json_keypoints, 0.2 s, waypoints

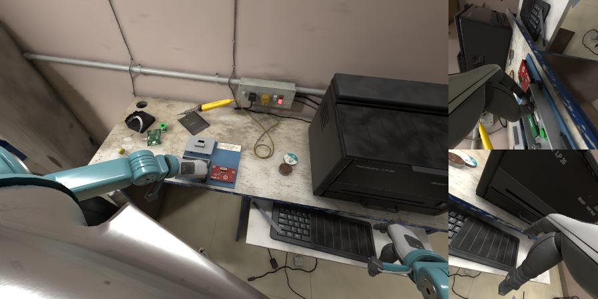R 412 -232 68, 0 0 -100, 100 0 0, 96, tips 15 -12 123, 21 106 124, 4 106 125. L 388 294 32, 52 23 -82, -49 87 -7, 0, tips 15 -36 124, 16 -56 125, 6 -44 68. Base. Head 31 53. Camera 123 38 626, 51 31 -80, 52 -85 0
{"right": {"points": [411.7, -232.1, 188.3, 353.7, -232.1, 68.3, 469.7, -232.1, 68.3], "thumb": [15.0, -12.0, 123.1], "index": [21.2, 105.6, 124.3], "middle": [4.0, 106.3, 125.3]}, "left": {"points": [325.3, 266.8, 130.2, 383.0, 303.1, 31.0, 392.8, 285.7, 32.4], "thumb": [15.2, -36.5, 123.6], "index": [16.3, -56.3, 125.1], "middle": [6.4, -44.1, 67.5]}, "base": [0.0, 0.0, 0.000], "head": [0.548, 0.933]}

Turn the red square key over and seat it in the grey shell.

{"right": {"points": [411.9, -232.0, 188.2, 353.9, -232.0, 68.2, 469.9, -232.0, 68.2]}, "left": {"points": [325.7, 268.0, 131.3, 383.3, 304.5, 32.0, 393.1, 287.1, 33.3], "thumb": [15.4, -41.7, 122.0], "index": [16.5, -51.1, 123.4], "middle": [6.3, -44.0, 67.0]}, "base": [-0.1, 0.0, 0.000]}
